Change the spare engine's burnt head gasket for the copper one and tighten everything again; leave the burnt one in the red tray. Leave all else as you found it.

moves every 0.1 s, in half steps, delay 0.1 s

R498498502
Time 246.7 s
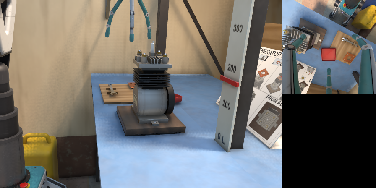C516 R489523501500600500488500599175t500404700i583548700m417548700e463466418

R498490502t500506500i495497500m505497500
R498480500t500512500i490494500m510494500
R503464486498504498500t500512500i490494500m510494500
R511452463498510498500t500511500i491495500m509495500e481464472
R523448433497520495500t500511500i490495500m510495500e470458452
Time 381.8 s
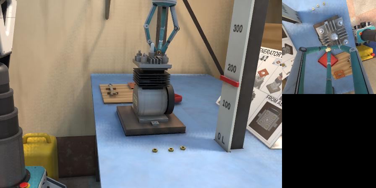C516 R516530478496600494429501571018t500484699i514507699m487508700e461467414

R498506502493630493500i496498500m504498500
R496504501497584495500t500499500i500499500m501499499
Rt500504499i495497498m507495497
Rt500509497i489494496m513492495
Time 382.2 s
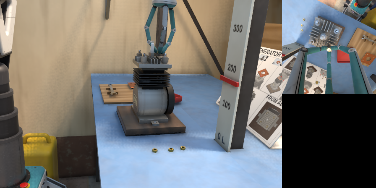C516 R516531478496600494496506600013t500487699i511506699m489507700e461466414

Rt500510497i488493495m514492495
R498498502t500506498i491495497m511494496
R498498502500492500500t500506498
R498498502502450502500e502500502
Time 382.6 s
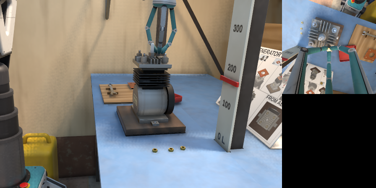C516 R516531478496600495502506600009t500489699i509505699m490506699e461466414

R498498502503404507500
R498496502505368507500
R498498502504354509500
R498498502506348509500t500507498i490494496m512493495
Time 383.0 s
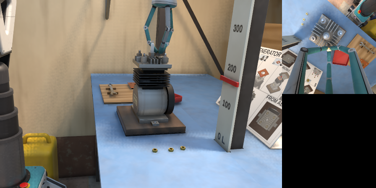C516 R516531478496600494462504592009t500489699i509506699m490506699e461466414

R498498502506346509500t500508497i488493495m514492494
R498498502506344509500t500510496i487492494m516492493
R496496501507344507500m515492494
R496496501507344507500t500509497e500502498
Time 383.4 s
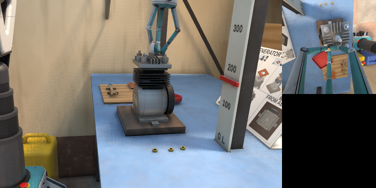C516 R516531478495600494405497532009t500489698i509505699m491506699e462468414

R496496501506344509500
R498496502506344509500
R497496504506344509500
R498496502506346509500
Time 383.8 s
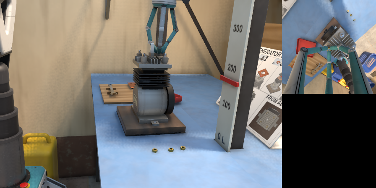C516 R516531478495600494415493448008t500489698i509505699m491506699e462468414

R498496502507346507500
R498498502507344507500i486494494m514491494
R498496502506344509500
R497496504506344509500
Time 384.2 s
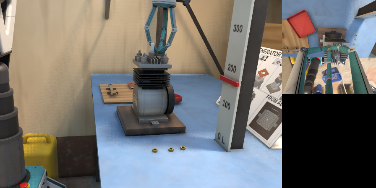C516 R516531478496600494485494401008t500489698i509505699m491506699e462470414

R497496504506344509500e500502500
R496496501506344509500
R496496501506344509500
R496496501506346509500
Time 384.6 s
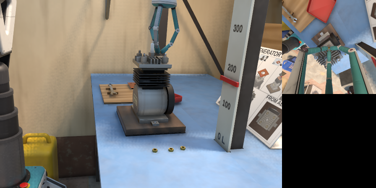C516 R516531478496600494566498425008t500489698i509506698m491506699e462470414

R496496501506346509500
R496496501506346509500
R498496502504352509500t500506498i490494496m512493495
R498498502503392507500t500502500i497498499m504498499
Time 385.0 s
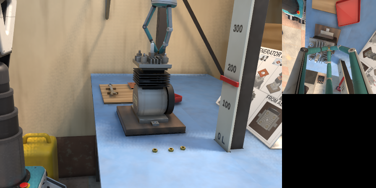C516 R516531478496600494600504502008t500489698i509506698m491506699e462471414

Rt500499500i501500500m499500500
R496498501502476500500t500499500i501501500m499501500
Rt500498500i501501500m499501500
R498498502500498500500t500499500
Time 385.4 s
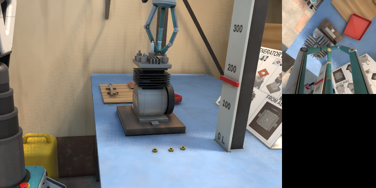C516 R516531478496600494588507547012t500488699i511507699m489507700e462472415

R497496504500508500500
R497492504496548497500t500501500
R497490504495594495500e498488502
R498490502493630493500e498486502
